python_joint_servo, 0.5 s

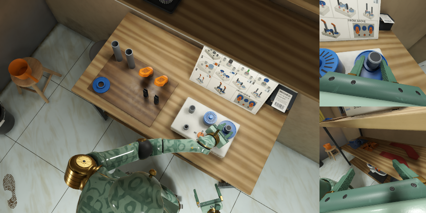R joints -25 20 4 84 132 -53 72, 287 -258 702, 68 63 -37, 70 -71 5, 110. L joints 50 -19 -62 49 1 -51 -113, 590 -192 886, 77 -34 -54, -41 -91 0, 45. Torso joints 355. Base. Camera 144 -47 2266, 26 15 -95, 51 -86 0
right.servo_j([-0.441, 0.358, 0.061, 1.461, 2.300, -0.923, 1.249])
right.gripper.move(0.110)
left.servo_j([0.865, -0.336, -1.080, 0.859, 0.011, -0.890, -1.976])
left.gripper.move(0.045)
torso.move(0.355)
base.move(0.000, 0.000, 0.000)

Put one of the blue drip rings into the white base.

right.servo_j([-0.442, 0.358, 0.061, 1.462, 2.299, -0.922, 1.250])
left.servo_j([0.865, -0.332, -1.075, 0.867, 0.029, -0.896, -1.985])
left.gripper.move(0.063)
